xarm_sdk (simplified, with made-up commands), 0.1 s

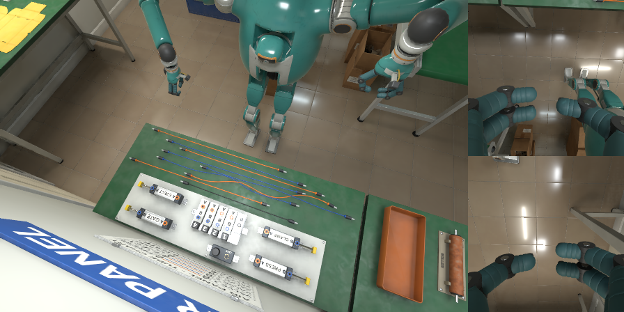R 320 -414 67, 1 -7 -100, 100 8 0, 21, tips 0 -20 129, 12 18 131, -12 18 131. L 316 396 355, 0 0 -100, -1 -100 0, 20, tips 0 20 129, 12 -18 130, -12 -18 130. Base. Camera 911 166 955, -35 -18 -92, -36 93 -5
right.set_servo_cartesian([319.7, -414.1, 66.7, 179.9, 4.1, 94.6])
right.set_gripper_position(143)
right.move_thumb(0.0, -20.1, 129.4)
right.move_index(11.5, 18.2, 130.6)
right.move_middle(-11.5, 18.2, 130.6)
left.set_servo_cartesian([316.2, 395.8, 355.4, 180.0, -0.1, -0.3])
left.set_gripper_position(138)
left.move_thumb(0.0, 19.7, 128.6)
left.move_index(11.5, -17.8, 130.0)
left.move_middle(-11.5, -17.8, 130.0)
base.move(0.0, 0.0, 0.0)

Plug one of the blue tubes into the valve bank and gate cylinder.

right.set_servo_cartesian([316.6, -438.1, 50.7, 179.9, 4.1, 90.1])
right.set_gripper_position(145)
right.move_thumb(0.0, -20.0, 129.5)
right.move_index(11.5, 18.7, 130.8)
right.move_middle(-11.5, 18.7, 130.8)
left.set_servo_cartesian([316.1, 395.8, 354.7, 180.0, 0.0, -0.3])
left.set_gripper_position(150)
left.move_thumb(0.0, 20.0, 129.1)
left.move_index(11.5, -19.6, 130.6)
left.move_middle(-11.5, -19.6, 130.6)
base.move(0.2, 0.0, 0.0)
